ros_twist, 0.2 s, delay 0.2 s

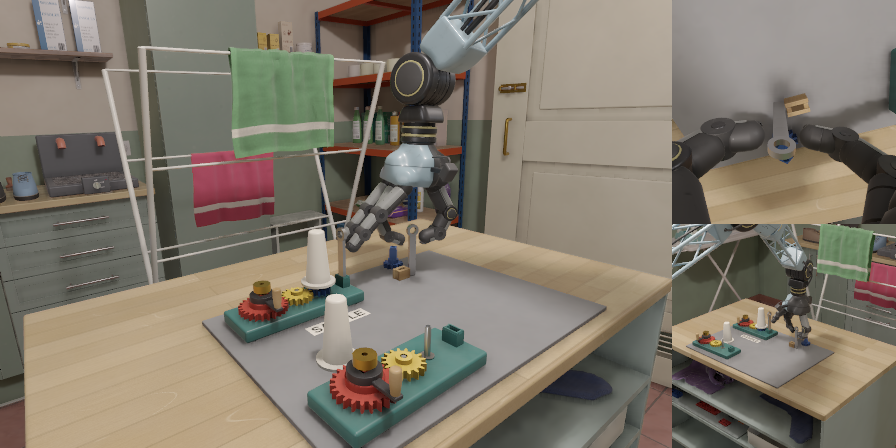R 757 -361 934, 4 5 -100, 65 76 6, 29, tips 0 -29 158, 30 124 157, 0 24 160, -30 120 161. Camera 502 322 1163, 50 -83 -26, -86 -51 -3

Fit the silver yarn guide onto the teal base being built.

twist: {linear: {x: 0.001, y: -0.002, z: -0.023}, angular: {x: 0.00, y: 0.00, z: 0.00}}
gripper: {position: 0.017}
thumb: {thumb_x: 0.000, thumb_y: 0.015, thumb_z: 0.001}
index: {index_x: 0.000, index_y: 0.000, index_z: 0.000}
middle: {middle_x: 0.000, middle_y: -0.018, middle_z: 0.005}
ring: {ring_x: 0.000, ring_y: 0.000, ring_z: 0.000}
